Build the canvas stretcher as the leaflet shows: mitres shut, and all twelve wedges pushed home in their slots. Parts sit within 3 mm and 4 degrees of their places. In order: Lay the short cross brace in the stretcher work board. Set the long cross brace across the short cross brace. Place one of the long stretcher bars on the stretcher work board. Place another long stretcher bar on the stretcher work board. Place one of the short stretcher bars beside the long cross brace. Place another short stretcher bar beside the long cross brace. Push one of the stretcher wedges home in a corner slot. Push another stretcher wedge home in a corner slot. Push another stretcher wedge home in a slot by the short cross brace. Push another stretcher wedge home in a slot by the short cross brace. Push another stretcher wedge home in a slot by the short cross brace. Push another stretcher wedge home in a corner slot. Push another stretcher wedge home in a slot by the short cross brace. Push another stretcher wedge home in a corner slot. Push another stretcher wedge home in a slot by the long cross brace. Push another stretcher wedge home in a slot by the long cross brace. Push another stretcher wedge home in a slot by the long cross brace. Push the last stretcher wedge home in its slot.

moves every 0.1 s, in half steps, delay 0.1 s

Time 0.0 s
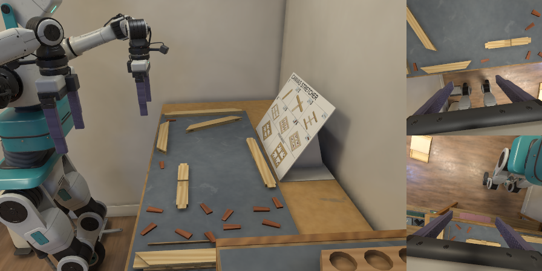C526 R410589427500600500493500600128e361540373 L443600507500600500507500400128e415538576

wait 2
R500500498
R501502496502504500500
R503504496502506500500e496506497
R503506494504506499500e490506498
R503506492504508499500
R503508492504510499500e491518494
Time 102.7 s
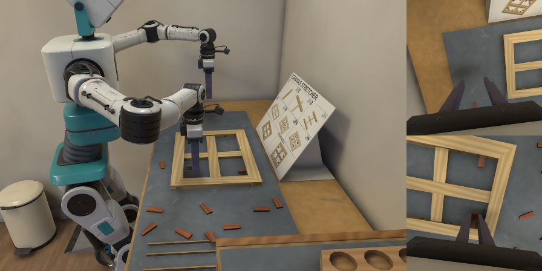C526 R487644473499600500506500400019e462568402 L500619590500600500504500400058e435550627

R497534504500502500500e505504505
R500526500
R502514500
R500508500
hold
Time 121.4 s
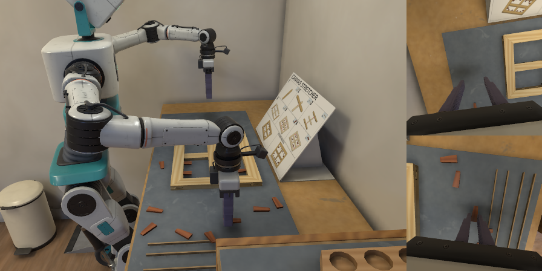C526 R511645410501600500500500400019e440564388 L500619590500600500504500400058e435551627

R505474560500498502500
R509486581
R513494596
R511498604
R511500608502498498500
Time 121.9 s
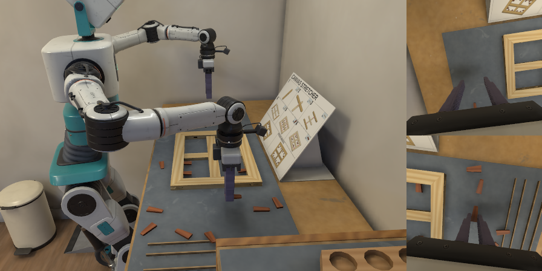C526 R513640430500600499501499400019e447566392 L501619590500600500504500400058e435550627

R511500608e556506539
R511500606500498500500e559504545
R513500606
R511502606
R511500606502498498500
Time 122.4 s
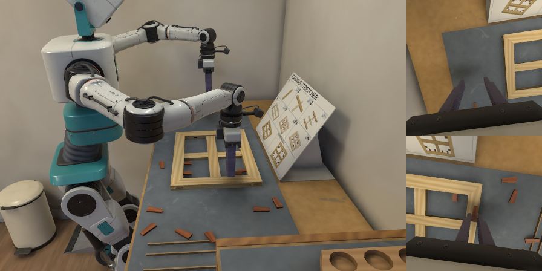C526 R517640461500600499502499400019e464568404 L501619590500600500504500400058e435550627

R511500606
R512502602
R510510587
R508520569500498498500
R506530546
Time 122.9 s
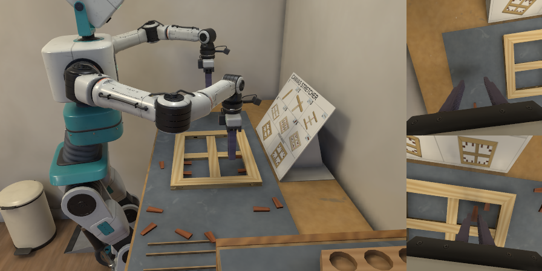C526 R520641487501600500503500400019e478571423 L501619590500600500504500400058e435550627

R504538525
R500538510
R499530504
R500522500
R502512498
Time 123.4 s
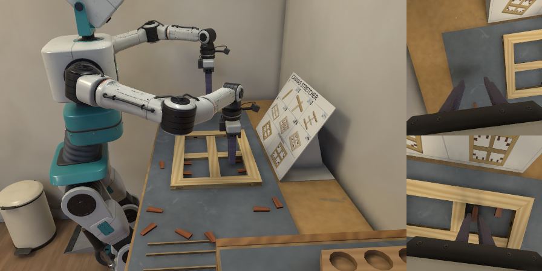C526 R520650492501600500504500400019e480576429 L500619590500600500504500400058e435551627

R500504500
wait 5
R500496500500500500509
R502490500
R504488499
R504494499
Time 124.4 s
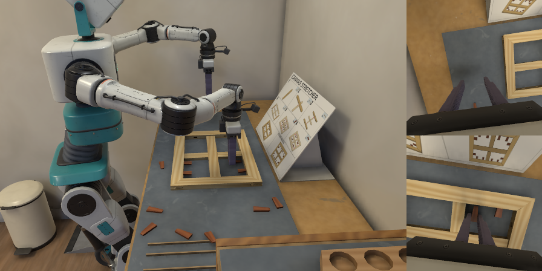C526 R520650493501600500504500400019e480576429 L501619590500600500504500400058e435551627

R506500501
R506500501
R508500499
R510500500
R514500501e505490507
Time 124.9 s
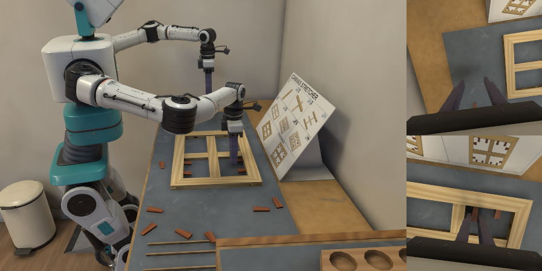C526 R522649492501600500504500400019e481575430 L500619590500600500504500400058e435551627

R516500501e506494511
R514500501500500500509e504496509
R512500500e503498507
R510498500
R506500501
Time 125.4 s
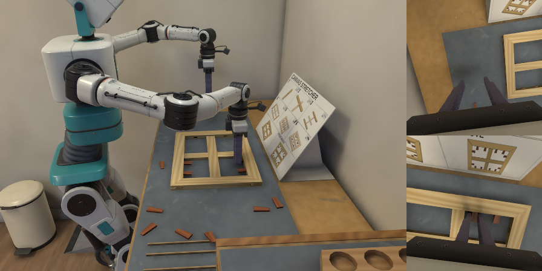C526 R526649493501600500504500400019e482574432 L501619590500600500504500400058e435550627

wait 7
R500500500500500500510
hold
hold
hold
hold
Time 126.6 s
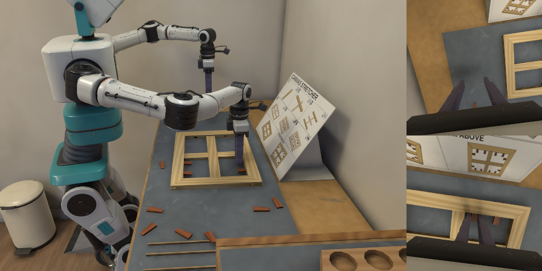C526 R527649493501600500504500400019e482574432 L500619590500600500504500400058e435550627

hold
R500496500
R500490500
R501480496
R501472492
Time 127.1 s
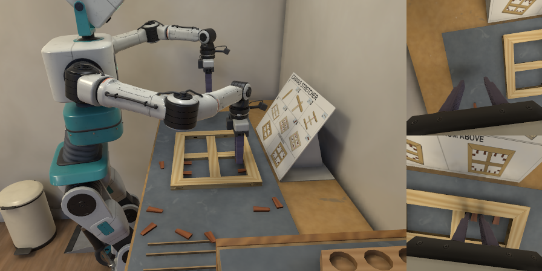C526 R527648493501600500504500400029e482574432 L501619590500600500504500400058e435550627

R504468480500502500500
R505470464
R506476446500502502500
R508486424500504502500
R510494410500506500500
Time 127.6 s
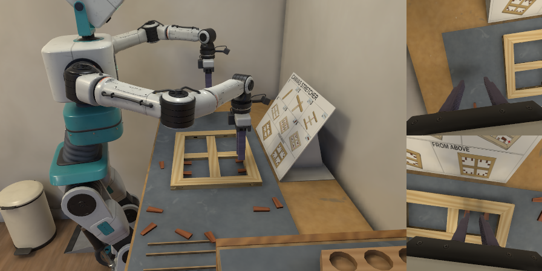C526 R528640485501600500502500400029e480570426 L500619590500600500504500400058e435550627

R510498404500504500500
R510500402500504502500
R512502403500506502500
R512500401500506500500
R510500400500504500500
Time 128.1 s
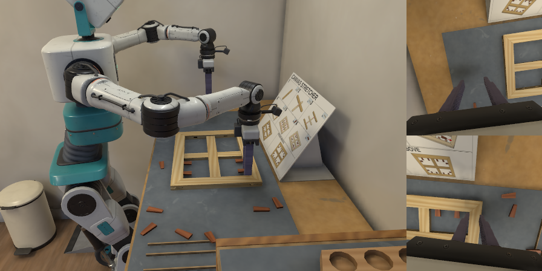C526 R531640458500600500497500400029e471569412 L500619590500600500504500400058e435551627

R510502404500504500500
R511504408498504500500
R511506421498504500500
R507508438500504500500
R505508460
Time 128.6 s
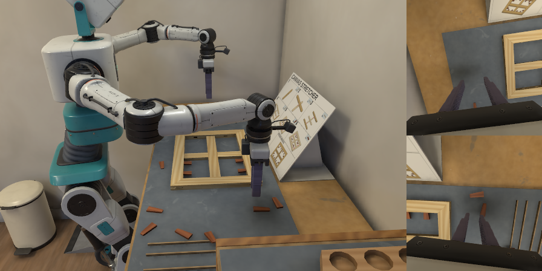C526 R533640432500600500493500400029e464569404 L500619590500600500504500400058e435550627

R504508480
R501506492
R499504496
hold
hold
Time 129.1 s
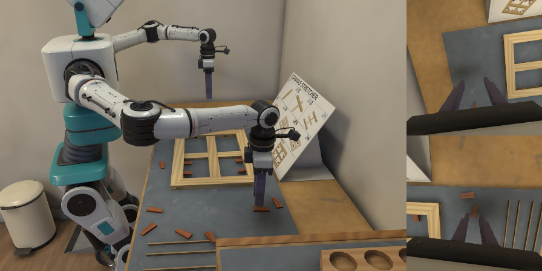C526 R534642426500600500492500400029e462569403 L500619590500600500504500400058e435550627

hold
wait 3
R502508500
R502518500500502502500
R500528500
R500532500
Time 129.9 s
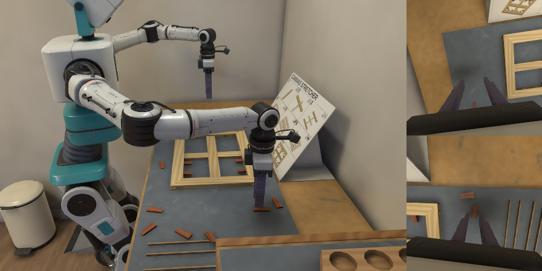C526 R534644426500600500492500400029e463570404 L500619590500600500504500400058e435550627

R500528500
R500520500
R500510500
hold
hold
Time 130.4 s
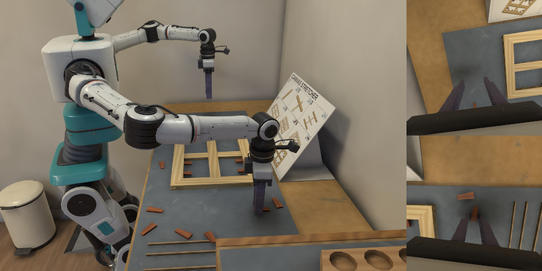C526 R534651426499600500491500400029e464572404 L501619590500600500504500400058e435550627

R500500500500500500486
hold
hold
hold
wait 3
R500492500
